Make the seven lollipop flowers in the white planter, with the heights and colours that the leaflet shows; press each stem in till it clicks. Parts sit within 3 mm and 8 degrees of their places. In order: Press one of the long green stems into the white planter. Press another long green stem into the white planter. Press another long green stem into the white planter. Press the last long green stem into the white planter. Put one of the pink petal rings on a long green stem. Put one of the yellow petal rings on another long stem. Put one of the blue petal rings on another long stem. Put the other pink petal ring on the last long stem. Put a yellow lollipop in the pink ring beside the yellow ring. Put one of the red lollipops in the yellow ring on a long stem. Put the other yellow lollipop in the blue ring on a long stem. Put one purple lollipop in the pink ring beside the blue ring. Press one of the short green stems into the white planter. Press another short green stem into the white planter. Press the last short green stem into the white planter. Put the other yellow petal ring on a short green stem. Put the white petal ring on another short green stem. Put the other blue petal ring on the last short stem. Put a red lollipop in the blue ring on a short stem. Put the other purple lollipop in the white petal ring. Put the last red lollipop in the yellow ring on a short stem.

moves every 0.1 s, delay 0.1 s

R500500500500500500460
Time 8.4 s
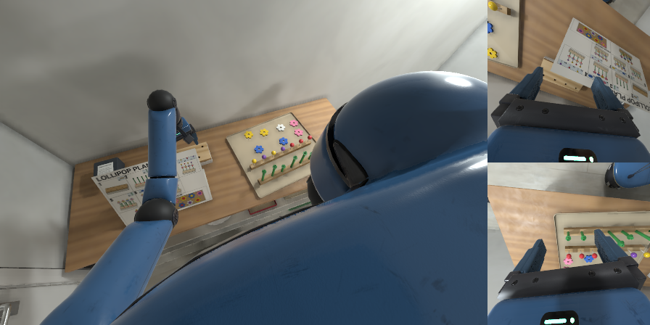C560 R614680377500600500418500443094e567637314 L441657356500600500418500443094e445622280

R498496500501501500460 L496501499502500500500
R495489500502502501460 L489503497504501500500
R486486501504505503460 L479506491508502501500
R475486501507509505460 L470508485512502502500
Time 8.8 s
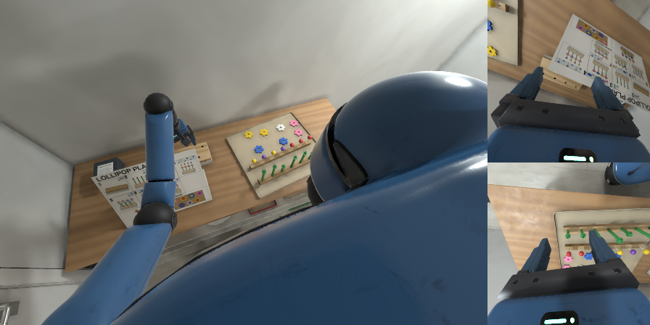C560 R611677377498600503416500446060e566638313 L436658354499600507417503444094e443626275

R461487498510513506470 L463512475514503503500
R449488494512517506500 L459514464514503505500
R440487489513518505500 L461515454513503506500
R438484483511517504500 L467515447511502506500
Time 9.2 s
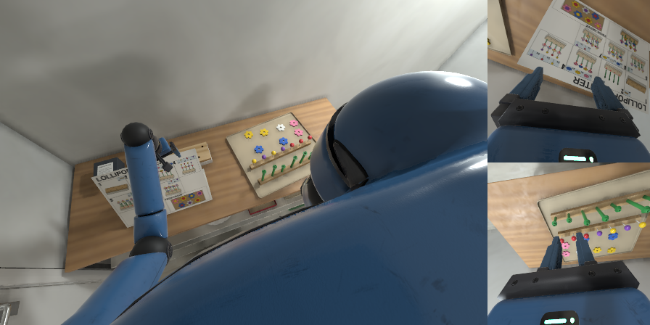C560 R590671376494597522406501467030e554646301 L420664340494596527414509449094e440641253

R438481480510515504500 L474516443508501506500
R439480479509513503500 L482516440505501506500
R440483478506512502500 L489516438502500505500
R441486478503511502500 L495516437500499504500
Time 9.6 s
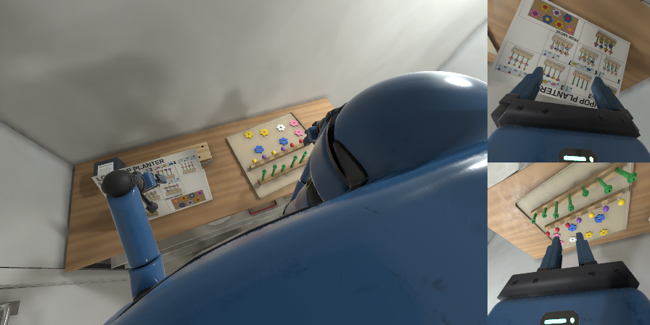C560 R563663367497594535401501488030e541651284 L411671314487592536413507451094e444651225

R446492479501509501500 L500517437
R454499480498508500500 L505517436497499501500
R466506485497506500500 L510516436495499501500
R479512491498503501500 L514516436494498500500
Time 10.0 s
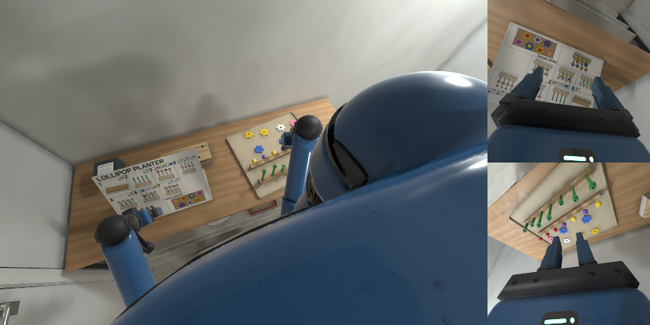C560 R543662359501594534400501500030e537652273 L413678286484593533413503450094e456650199

R489511495499501501500 L518516437493498498500
L522515437492498497500
R500501500 L525514438491498496500
L528513439490498495500
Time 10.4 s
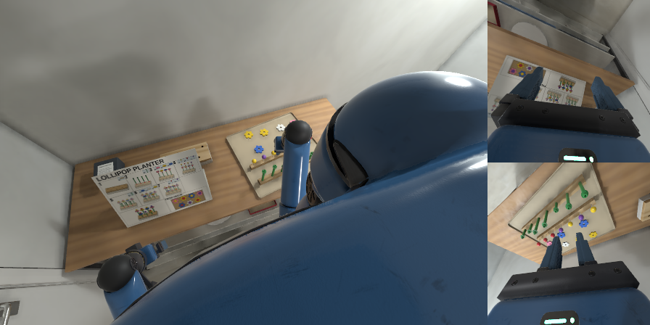C560 R540665357501594534400500501030e537652270 L422685258487597522415501447094e469642177

L529512441490497494500
L529510445490497494500
L527507453491498494500
L524505461492498495500
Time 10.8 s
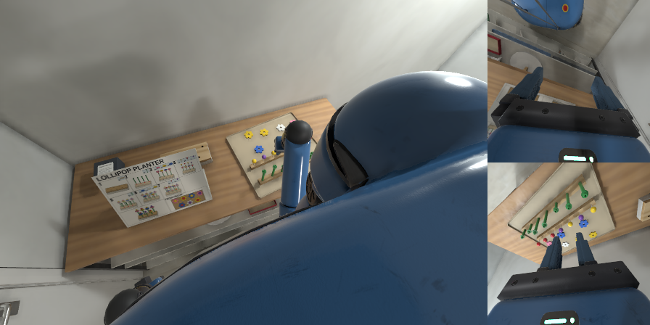C560 R540665357500594534400500501030e537652270 L434689234495600507417500444094e482630163

L518503472493499496500
L512502481495499497500
L507501489
L503500496499500499500
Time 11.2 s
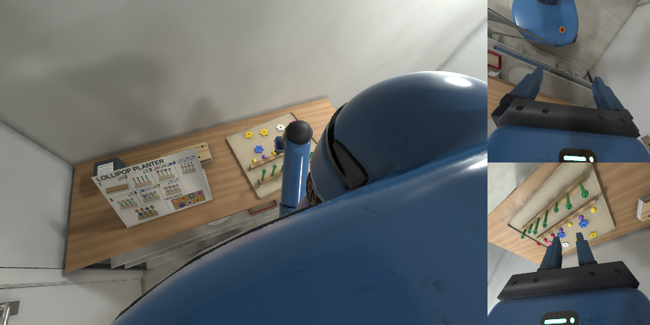C560 R540665357500594534400500501030e537652270 L440690224500600500418500442094e486624158

hold
hold
hold
B501495500
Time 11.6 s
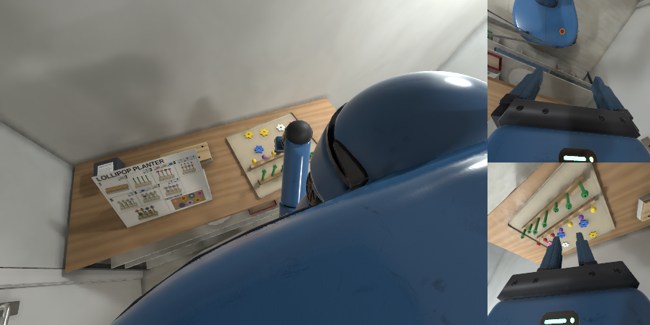C560 R540665357500594534400500501030e537652270 L441690224500600500418500443094e486624159

B505483500
B509469500
B511462499
B510464499
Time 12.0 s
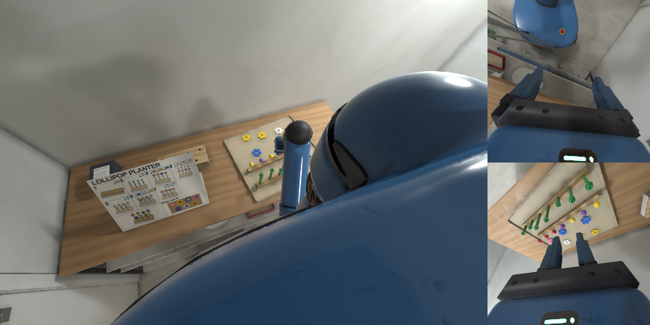C560 R541664358501594534400501501030e537652270 L442690225501600501418501443094e486624159

B508475500
hold
hold
hold
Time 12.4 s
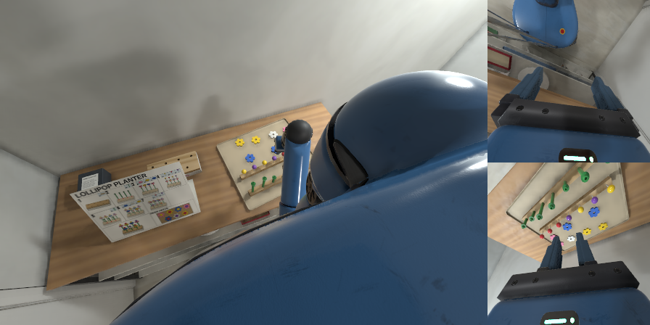C561 R540666356500594533400499501030e535651267 L440689223500600499418499443094e483624156

hold
hold
hold
hold
